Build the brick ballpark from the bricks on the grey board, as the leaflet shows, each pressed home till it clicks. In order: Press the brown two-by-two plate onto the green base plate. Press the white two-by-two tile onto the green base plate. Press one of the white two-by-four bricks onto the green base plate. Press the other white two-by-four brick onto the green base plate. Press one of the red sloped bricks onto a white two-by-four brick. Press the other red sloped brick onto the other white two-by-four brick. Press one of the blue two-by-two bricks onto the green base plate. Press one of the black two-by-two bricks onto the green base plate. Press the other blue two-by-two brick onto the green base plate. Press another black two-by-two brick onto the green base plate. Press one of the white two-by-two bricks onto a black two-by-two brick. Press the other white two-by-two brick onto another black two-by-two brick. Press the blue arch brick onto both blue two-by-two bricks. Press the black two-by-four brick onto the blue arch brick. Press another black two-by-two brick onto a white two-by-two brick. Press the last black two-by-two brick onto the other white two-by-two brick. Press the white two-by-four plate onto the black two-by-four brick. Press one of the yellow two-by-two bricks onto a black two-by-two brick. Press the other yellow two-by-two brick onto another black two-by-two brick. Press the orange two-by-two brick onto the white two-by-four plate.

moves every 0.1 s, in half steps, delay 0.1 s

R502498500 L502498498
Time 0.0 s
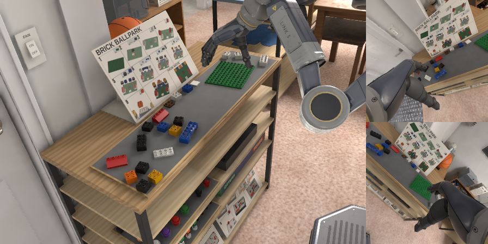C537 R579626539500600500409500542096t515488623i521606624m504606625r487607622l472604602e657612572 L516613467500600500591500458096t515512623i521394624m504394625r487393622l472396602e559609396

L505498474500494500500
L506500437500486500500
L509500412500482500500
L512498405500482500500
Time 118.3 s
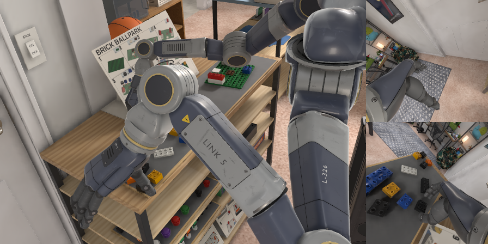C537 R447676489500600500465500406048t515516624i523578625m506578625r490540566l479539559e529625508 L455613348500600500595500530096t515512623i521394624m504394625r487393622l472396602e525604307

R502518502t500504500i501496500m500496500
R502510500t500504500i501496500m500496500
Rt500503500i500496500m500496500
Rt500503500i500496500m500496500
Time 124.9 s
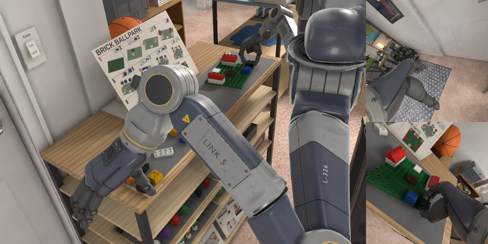C537 R553678584500600500411500545026t515525624i524566625m506566625r490542556l478542551e584646502 L455613349500600500595500530096t515512623i521394624m504394625r487393622l472396602e525604307

R502496502500502500500
R502500500
R502502500t503524492i498489497m500489495r500501500
R502504500
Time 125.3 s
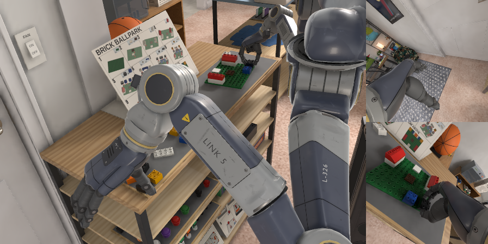C537 R553677584500600500411500546026t515525624i524566625m506566625r490542556l478542551e584646502 L455613349500600500595500530096t515512623i521394624m504394625r487393622l472396602e525604307

R502506500
hold
hold
R502508500
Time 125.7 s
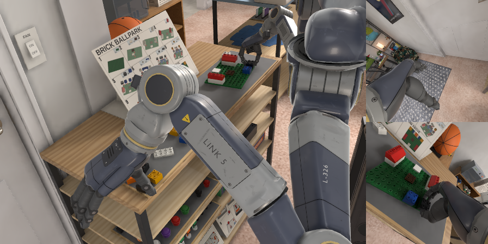C537 R553678584500600500411500546026t515526624i524566625m507567625r490543556l478542551e584646502 L455613349499600500595500530096t515512623i521394624m504394625r487393622l472396602e525604307

R502514500
R502520500
R502524500
R502520500
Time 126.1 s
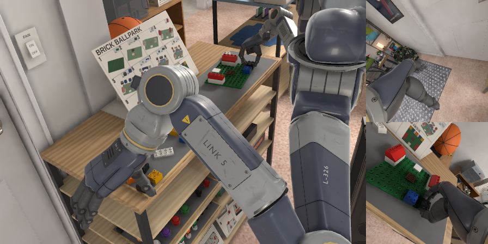C537 R553679584500600501411500546026t515525624i524566625m507566624r490543556l478542551e584646502 L455613348499600500595500530096t515512623i521394624m504394625r487393622l472396602e525604307

R502520500498500500500
hold
hold
R502508500t501512498i499494499m499494499
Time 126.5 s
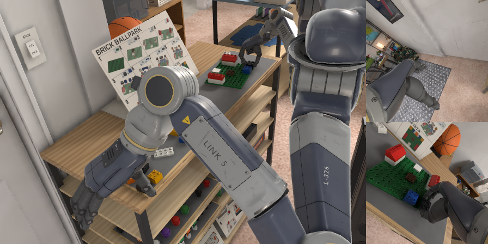C537 R553679584500600501411499546026t515525624i524566625m507566624r490543556l478542551e584647502 L455614348499600500595500530096t515512623i521394624m504394625r487393622l472396602e525604307

R502500500t500501500i500500501m500499500
R502500500t500498500i500501500m500501500
Rt500498500i500503500m500503500
Rt500497500i500504500m500504500
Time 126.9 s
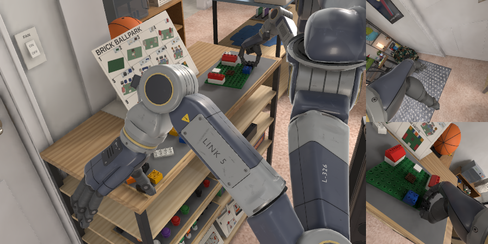C537 R553679585500600500411500546030t515523624i524567626m506567625r490543556l478542551e584647502 L455613349500600500595500530096t515512623i521394624m504394625r487393622l472396602e525604307

Rt500493500i500510500m500508500r500499502l500499501
Rt500492500i500513499m500509500r500500504l500498505
R502488500t500496500m500506500r500499504
R502464500t500494500i500507500m500507501
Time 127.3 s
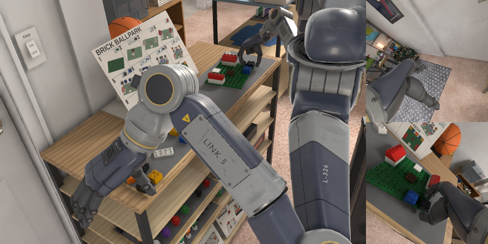C537 R553679584500600500411500546047t515516624i523579625m506577625r490542559l478540554e584647502 L455613349499600500595500530096t515512623i521394624m504394625r487393622l472396602e525604307

R502446500500498500500r500497504l501500502
R499446496500494500500m500504500r500498504
R486456483500484500500m500502500r500499505l501500502
R465470461500474500500i500499500r500500502l500500502
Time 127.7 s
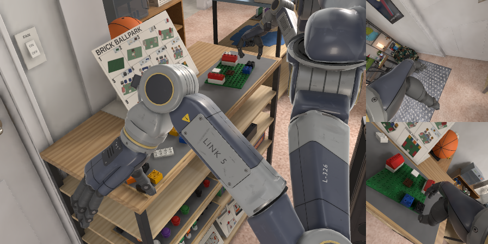C537 R552668584500600500410500543057t515511624i524583625m506582625r490540564l479540557e584645505 L455613349499600500595500530096t515512623i521394624m504394625r487393622l472396602e525604307

R446480440498466500500r500500502
R435486428498464500500l500500502e495506485
R430490423500464500500
R430492423500464500500
